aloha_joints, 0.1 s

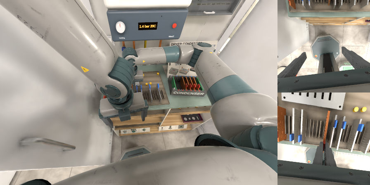R joints 83 26 -88 114 -97 92 -84, 516 -63 128, 0 0 -100, -14 -99 0, 6. L joints 147 -5 -122 142 -60 29 -69, 281 -2 233, 0 0 -100, 0 -100 0, 128. Torso joints 756. Camera 128 -18 633, 59 -13 -80, -22 -97 0
[2.569, -0.088, -2.126, 2.477, -1.052, 0.509, -1.196, 1.00, 1.441, 0.456, -1.529, 1.992, -1.687, 1.600, -1.472, 0.05, 0.756]

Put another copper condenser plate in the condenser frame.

[2.569, -0.089, -2.124, 2.476, -1.051, 0.511, -1.196, 1.00, 1.527, 0.520, -1.462, 2.026, -1.567, 1.664, -1.501, 0.00, 0.756]
